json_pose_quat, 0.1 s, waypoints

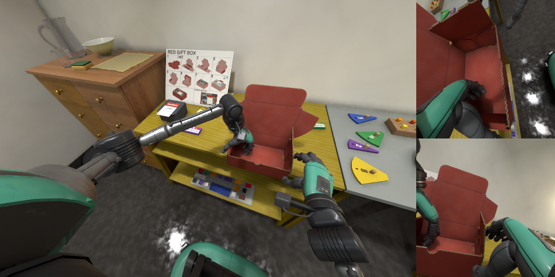R 465 -102 810, 59 28 -76, 81 -25 53, 64, tips 15 8 124, 21 86 126, 4 87 125, -12 88 122, -27 89 109. L 514 90 755, -17 32 -93, -46 81 36, 89, tips 15 5 124, 21 -99 125, 4 -99 125, -13 -99 121, -28 -98 105. Base. Camera 167 33 1222, 60 30 -74, 37 -92 -8
{"right": {"position": [0.465, -0.102, 0.810], "rotation": [0.088, 0.717, 0.605, 0.336], "gripper": 0.064, "thumb": [0.015, 0.008, 0.124], "index": [0.021, 0.086, 0.126], "middle": [0.004, 0.087, 0.125], "ring": [-0.012, 0.088, 0.122], "little": [-0.027, 0.089, 0.109]}, "left": {"position": [0.514, 0.090, 0.755], "rotation": [0.040, 0.251, -0.950, -0.180], "gripper": 0.089, "thumb": [0.015, 0.005, 0.124], "index": [0.021, -0.099, 0.125], "middle": [0.004, -0.099, 0.125], "ring": [-0.013, -0.099, 0.121], "little": [-0.028, -0.098, 0.105]}, "base": [0.000, 0.000, 0.000]}

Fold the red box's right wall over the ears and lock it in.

{"right": {"position": [0.481, -0.095, 0.813], "rotation": [0.099, 0.707, 0.610, 0.344], "index": [0.022, 0.088, 0.126], "little": [-0.028, 0.089, 0.109]}, "left": {"position": [0.511, 0.095, 0.745], "rotation": [0.051, 0.248, -0.947, -0.198], "gripper": 0.092, "thumb": [0.015, 0.004, 0.124], "middle": [0.004, -0.107, 0.126], "ring": [-0.013, -0.098, 0.121]}}
